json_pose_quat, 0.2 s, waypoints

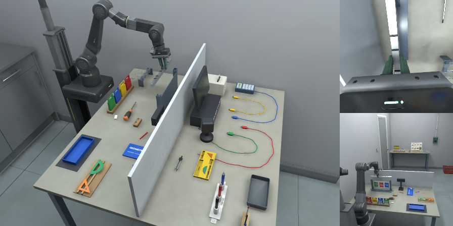R 665 -2 273, 19 -2 -98, -98 -2 -19, 15. Base. Camera 1281 -1401 1162, -30 71 -64, 93 36 -4
{"arm": {"position": [0.665, -0.002, 0.273], "rotation": [0.059, -0.711, 0.696, -0.074], "gripper": 0.015}, "base": [0.000, 0.000, 0.000]}

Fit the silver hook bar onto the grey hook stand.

{"arm": {"position": [0.688, 0.013, 0.225], "rotation": [0.062, -0.711, 0.696, -0.078], "gripper": 0.000}, "base": [0.000, 0.001, 0.000]}
